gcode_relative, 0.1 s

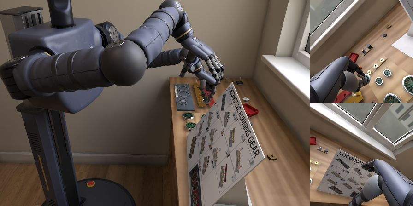R 507 49 1089, 0 0 -100, 100 0 0, 96, tips 15 -12 123, 21 106 124, 4 106 125, -13 107 122, -28 104 102. L 517 345 864, 0 0 -100, -99 -15 0, 0, tips 16 -38 124, 17 -56 126, 6 -45 63, -10 -43 56, -22 -42 51. Base. Camera 594 -732 1418, -26 83 -49, 95 30 1

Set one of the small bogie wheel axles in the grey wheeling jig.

T2 G91 G1 X-15.8 Y10.2 Z-0.7 A0.0 B0.0 C-0.5 S0.0
